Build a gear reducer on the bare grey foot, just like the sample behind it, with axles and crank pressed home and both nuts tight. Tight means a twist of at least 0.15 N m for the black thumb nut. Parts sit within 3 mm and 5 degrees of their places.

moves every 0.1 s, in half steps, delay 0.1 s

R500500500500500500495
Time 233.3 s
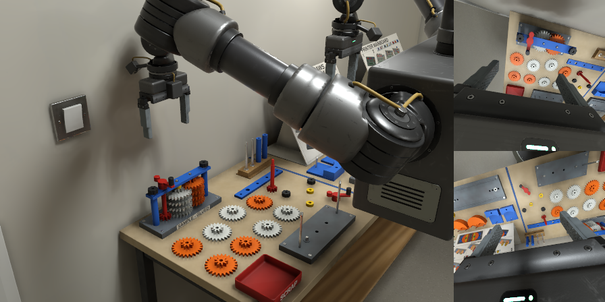C525 R572585530500600500437500422110e615510576 L463601498500600500563500578110e478527439

R493506504500506500500e497498499
R481518512500516500486e494496496
R462534525500528500500e487494492
R445548537500540500489e479492486
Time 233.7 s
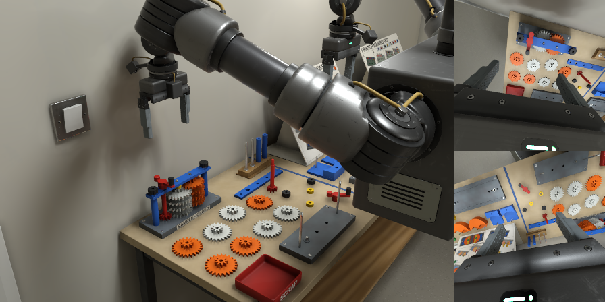C525 R569588532500600500432500427096e615510575 L463601498500600500563500578110e478527439

R433556547500550500500e463504491
R427564553501556502489e450528501
R423568554501560502500e440548511
R423570554501560502489e440554511
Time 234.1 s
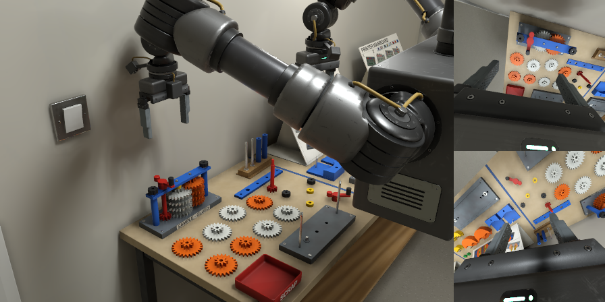C525 R556599541500600500411500455074e608511574 L463601498500600500563500578110e478527439

R423568554501558502500
R425568554501558502489
R422568552501560502500
R422568552502560499489
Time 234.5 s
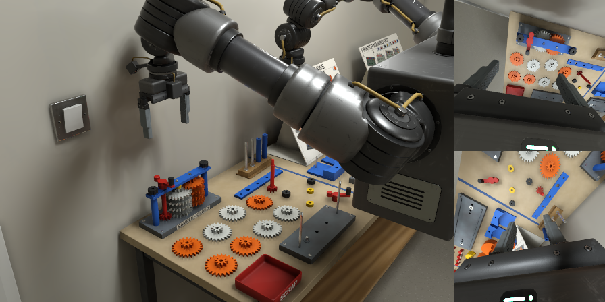C525 R540613552500600499400500494052e596522575 L463601498500600500563500578110e478527439

R422568552502558499500
R423568554501558502490
R424568552501558502500
R426566551501558502496
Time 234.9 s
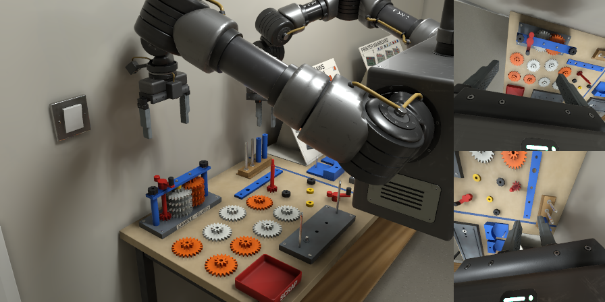C525 R525626562501600499406501534031e583535574 L463601498500600500563500578110e478527439

R438556543503548501500
R452542532503536501500
R471526520501524502500
R484512509501512502500
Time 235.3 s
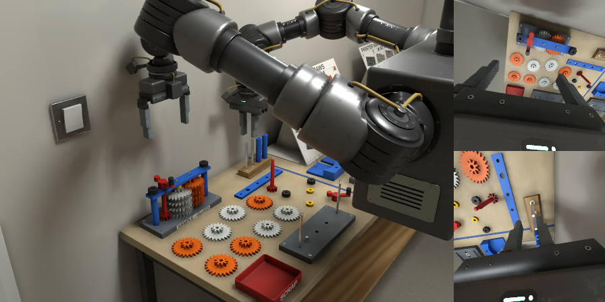C525 R513637570501600500420501560027e572546569 L463601498500600500563500578110e478527439

hold
hold
hold
R499502498
R499514498
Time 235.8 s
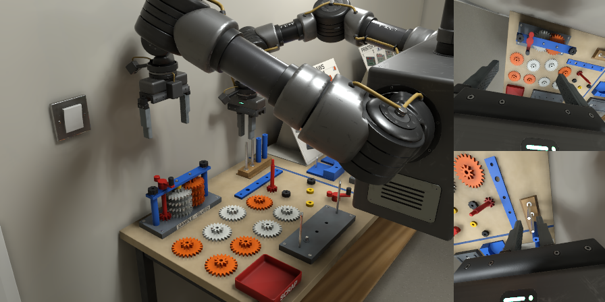C525 R512638571500600500422500563027e571548568 L463601498500600500563500578110e478527439

R500528500
R500540500
R500546500
R500546500
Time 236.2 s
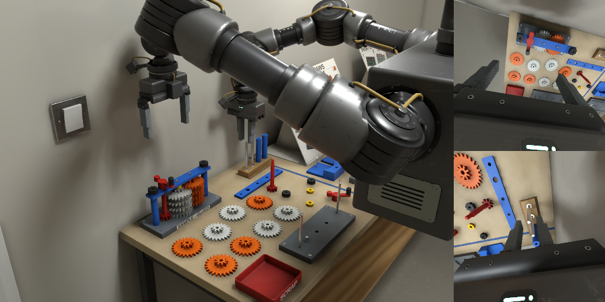C525 R512642571500600500422500563027e570552568 L463601498500600500563500578110e478527439

R500540500
R500524500
hold
hold
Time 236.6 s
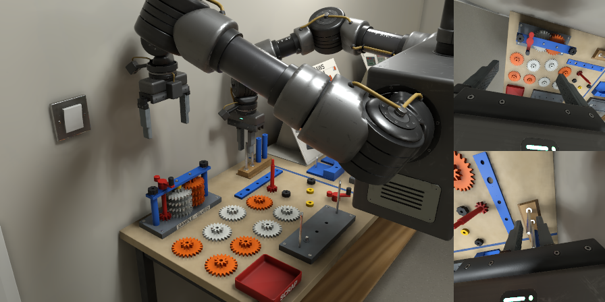C525 R512650571500600500422500563027e569557568 L463601498500600500563500578110e478527439

R500500500500500500473
hold
hold
hold
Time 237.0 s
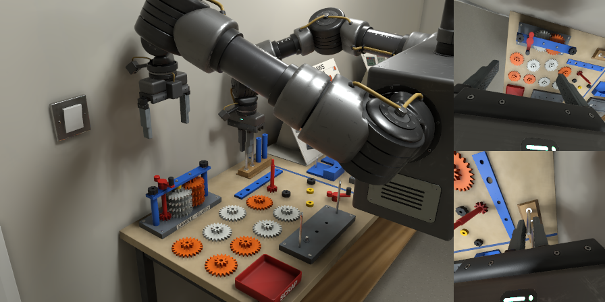C525 R512650571500600500422500563009e569557568 L463601498500600500563500578110e478527439

R502496499
R500480500
R500458500
R499430498
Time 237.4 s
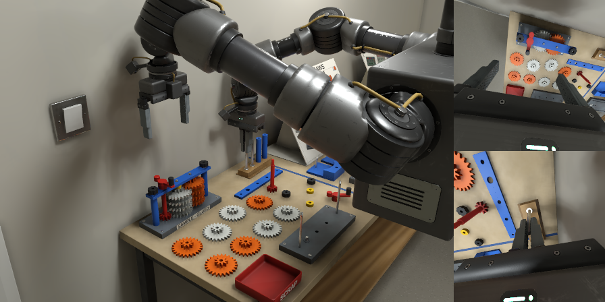C525 R512649571500600500422500563007e569556568 L463601498500600500563500578110e478527439

R503408495
R510410478500496500500
R516426459500492500500
R528458430500488500500
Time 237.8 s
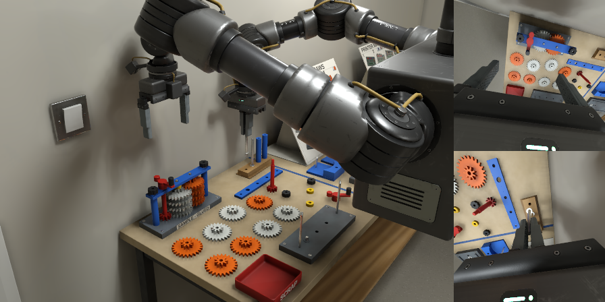C525 R513633569500600500422500562007e572545568 L463601498500600500563500578110e478527439

R536486409499484498500
R542504396499480498500
R545508391497480499500e504490499
R552508393498482501500
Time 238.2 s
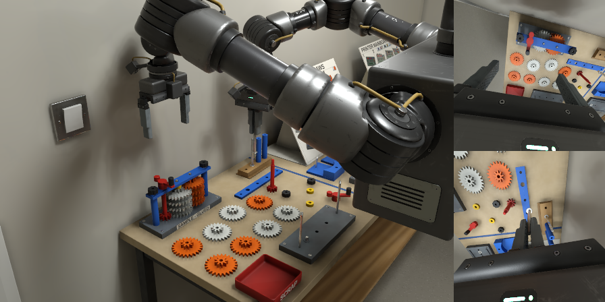C525 R519629553500600501415500553007e575540569 L463601498500600500563500578110e478527439

R557506397500482500500
R565504401499484498500
R569504402497484499500
R574502405497486499500
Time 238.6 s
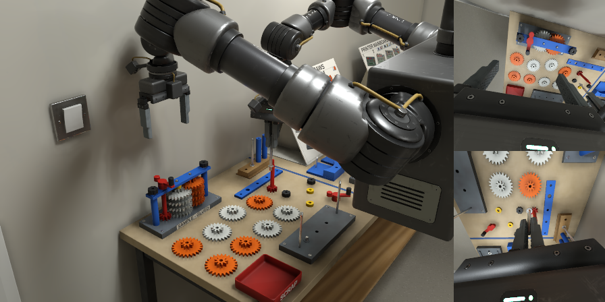C525 R531630532500600501410499543007e575539568 L463601498500600500563500578110e478527439

R577502408499486498500
R578500410499486498500e475486468
R579502412499486498500
R575506413498488501500
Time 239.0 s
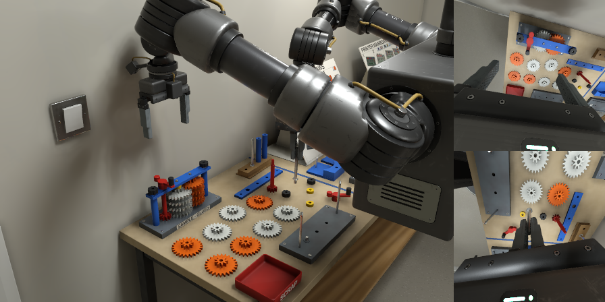C525 R546630514500600501406500533007e571537564 L463601498500600500563500578110e478527439

R574516417499488498500
R557538435499490498500
R538560456
R520566477
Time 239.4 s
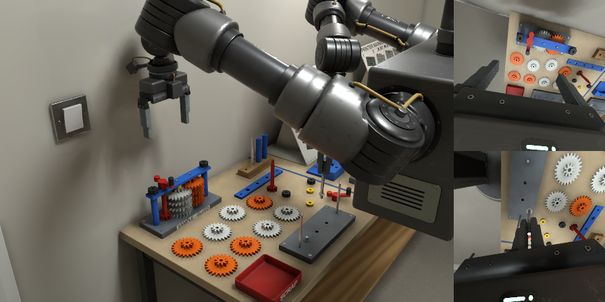C525 R560633499500600501403500525007e563539553 L463601498500600500563500578110e478527439

R508556493498498501500
R502534499
R501516502
hold
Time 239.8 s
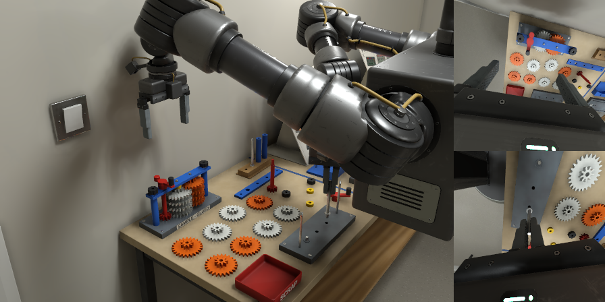C525 R563645496500600500403500524007e558550550 L463601498500600500563500578110e478527439

hold
hold
hold
R498490494504500499500
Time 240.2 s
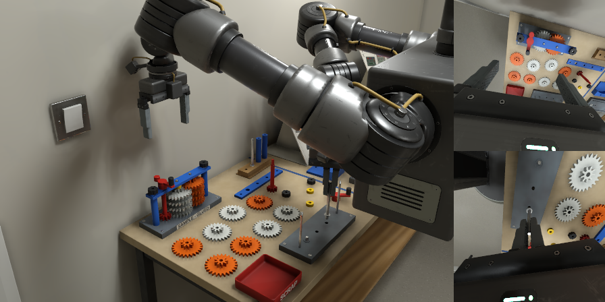C525 R563645496500600500403500524007e558550551 L463601498500600500563500578110e478527439

R496482489508500498500
R496484489508500498500
hold
hold
